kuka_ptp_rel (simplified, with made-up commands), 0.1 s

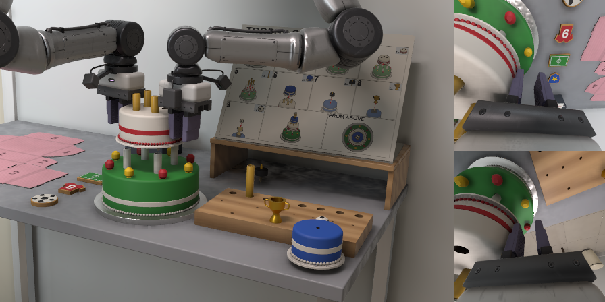R joints -28 24 -79 120 -22 -91 -48, -65 -35 174, -1 0 -100, -81 -59 0, 23. L joints -28 19 -51 125 -12 -94 -2, 82 71 174, 0 1 -100, 81 58 1, 23. Torso joints 608. Base. Camera -1219 235 465, 92 -29 -26, -29 -96 4

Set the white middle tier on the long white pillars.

R: PTP_REL {A1 0.07, A2 -0.01, A3 0.06, A4 -0.39, A5 0.09, A6 0.36, A7 0.09}
R: GRIP(24.8)
L: PTP_REL {A1 0.13, A2 -0.02, A3 0.11, A4 -0.40, A5 0.15, A6 0.32, A7 -0.01}
L: GRIP(24.7)
